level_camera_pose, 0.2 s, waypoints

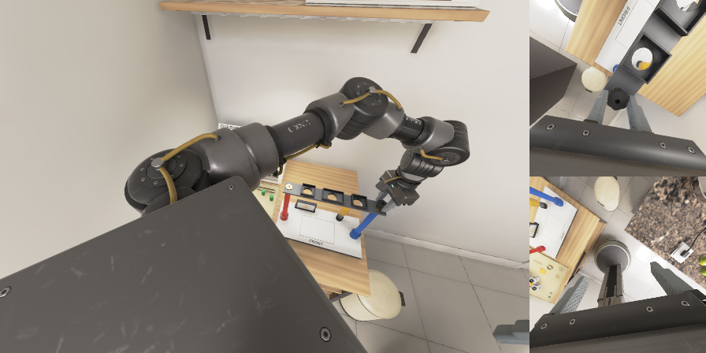R 341 300 -53, 0 100 0, 53 0 -85, 110. L 424 540 346, 0 100 0, -7 0 100, 34. Base. Head 58 49. Camera 835, 0 75 66, 100 0 0
R585575237500600500553500415110 L606635336500600500493500600034 B500500500 E500500

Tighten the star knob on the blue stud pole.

L606635336500600500493500600000 E499500
